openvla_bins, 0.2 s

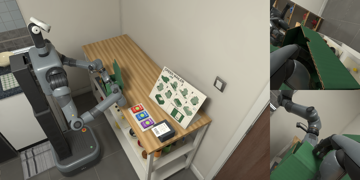R -180 -2 1647, -13 6 99, -33 -94 1, 65, tips 17 7 123, 27 89 125, 6 87 125, -13 40 67. L -224 -50 1781, 41 54 74, -37 -64 67, 30, tips 16 -23 123, 26 -70 125, 6 -71 124, -13 -40 67. Base. Camera 2113, 0 -70 -71

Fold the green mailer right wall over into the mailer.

126 129 137 106 140 115 159 128 131 128 128 125 128 128 126 128 128 128 128 128 128 128 128 128 128 100 128 128 128 128 128 128 128 128 128 128 128 128 128 128 128
